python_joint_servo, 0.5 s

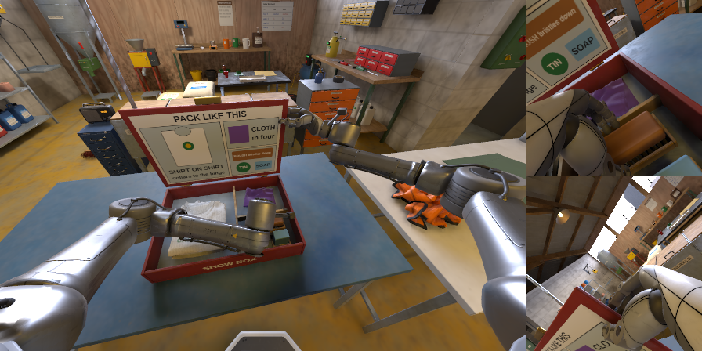R joints 63 53 -70 84 25 24 139, 748 -68 372, -18 98 0, 98 17 8, 12, tips 16 36 134, 25 65 135, 7 64 135, -11 43 71. L joints 55 29 -83 119 19 -98 111, 531 -8 53, 1 -7 -100, -98 -17 0, 56, tips 13 -15 134, 25 -87 136, 6 -87 136, -11 -88 131. Torso joints 702. Base. Head 0 42. Camera 139 -1 647, 74 0 -67, 0 -100 0
right.servo_j([1.095, 0.919, -1.223, 1.472, 0.442, 0.420, 2.435])
right.gripper.move(0.012)
right.move_thumb(0.016, 0.036, 0.134)
right.move_index(0.025, 0.065, 0.135)
right.move_middle(0.007, 0.064, 0.135)
right.move_ring(-0.011, 0.043, 0.071)
left.servo_j([0.964, 0.503, -1.457, 2.084, 0.340, -1.706, 1.935])
left.gripper.move(0.056)
left.move_thumb(0.013, -0.015, 0.134)
left.move_index(0.025, -0.087, 0.136)
left.move_middle(0.006, -0.087, 0.136)
left.move_ring(-0.011, -0.088, 0.131)
torso.move(0.702)
base.move(0.000, 0.000, 0.000)
head.move(-0.002, 0.733)

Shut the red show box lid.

right.servo_j([1.093, 0.919, -1.221, 1.473, 0.442, 0.419, 2.433])
right.gripper.move(0.011)
right.move_thumb(0.016, 0.037, 0.134)
left.servo_j([1.036, 0.564, -1.368, 2.201, 0.467, -1.780, 1.875])
left.move_index(0.024, -0.086, 0.136)
left.move_middle(0.006, -0.087, 0.135)
left.move_ring(-0.011, -0.088, 0.132)
torso.move(0.703)
